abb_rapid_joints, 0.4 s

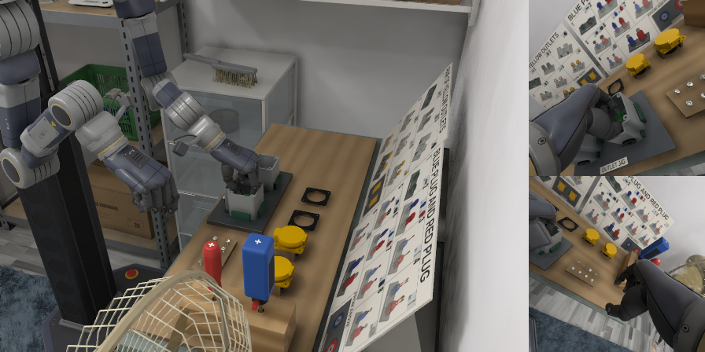R joints 12 -5 6 132 11 -91 -14, 369 -255 174, 0 0 -100, 100 -1 0, 26, tips 15 18 124, 15 75 125, 6 43 74, -10 41 66, -21 39 60. L joints -11 12 -37 90 -27 -71 53, 461 -25 66, 13 0 -99, -99 -2 -13, 4, tips 16 -33 124, 16 -60 125, 7 -44 65, -10 -43 58, -21 -41 53. Torso joints 658. Base. Camera 806 -897 743, -27 79 -55, 95 31 -1
T_ROB_R: MoveAbsJ [11.9,-4.8,6.2,131.6,10.8,-90.9,-13.7], vmax, fine, tool0;
T_ROB_R: g_MoveTo 26.1;
T_ROB_R: Set_thumb [14.9,18.1,124.5];
T_ROB_R: Set_index [15.2,75.1,125.1];
T_ROB_R: Set_middle [6.2,43.2,74.0];
T_ROB_R: Set_ring [-10.0,40.6,65.6];
T_ROB_R: Set_little [-21.4,38.7,59.8];
T_ROB_L: MoveAbsJ [-11.3,12.3,-37.1,89.9,-27.1,-70.6,53.1], vmax, fine, tool0;
T_ROB_L: g_MoveTo 3.7;
T_ROB_L: Set_thumb [16.0,-33.3,123.5];
T_ROB_L: Set_index [15.7,-59.7,124.5];
T_ROB_L: Set_middle [6.5,-44.2,64.7];
T_ROB_L: Set_ring [-10.2,-42.5,58.1];
T_ROB_L: Set_little [-21.3,-40.6,52.5];
Set_torso [657.5];
Set_base [0.0,0.0,0.0];

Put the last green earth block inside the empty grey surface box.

T_ROB_R: MoveAbsJ [11.9,-4.8,6.2,131.5,10.8,-90.9,-13.7], vmax, fine, tool0;
T_ROB_R: g_MoveTo 26.2;
T_ROB_R: Set_thumb [14.7,17.9,124.5];
T_ROB_R: Set_index [15.1,75.0,125.1];
T_ROB_R: Set_middle [6.1,43.2,74.2];
T_ROB_R: Set_ring [-10.0,40.6,65.7];
T_ROB_R: Set_little [-21.2,38.6,59.8];
T_ROB_L: MoveAbsJ [-11.4,12.3,-37.1,90.0,-27.3,-70.7,53.2], vmax, fine, tool0;
T_ROB_L: g_MoveTo 20.6;
T_ROB_L: Set_thumb [16.1,-22.4,125.4];
T_ROB_L: Set_index [13.6,-73.1,126.7];
T_ROB_L: Set_middle [6.5,-44.2,64.8];
T_ROB_L: Set_ring [-10.3,-42.7,58.1];
T_ROB_L: Set_little [-21.2,-40.7,51.8];
Set_base [0.2,0.0,0.0];
